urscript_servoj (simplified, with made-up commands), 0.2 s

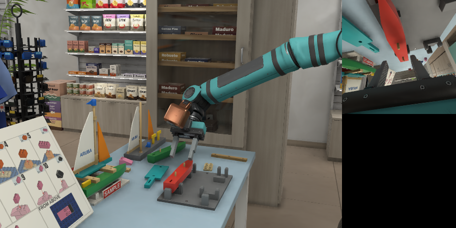R joints 19 1 116 45 77 -116, 625 -30 860, 12 69 -71, -99 16 0, 52. Base. Camera 432 1148 1258, 19 -96 -21, -98 -19 1
servoj([0.3298, 0.0226, 2.0267, 0.7921, 1.3398, -2.0275])
rq_move(134)
set_base([0.000, 0.000, 0.0000])

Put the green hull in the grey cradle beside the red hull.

servoj([0.4145, 0.0547, 1.9375, 0.7593, 1.3908, -2.0013])
set_base([0.000, 0.000, 0.0001])
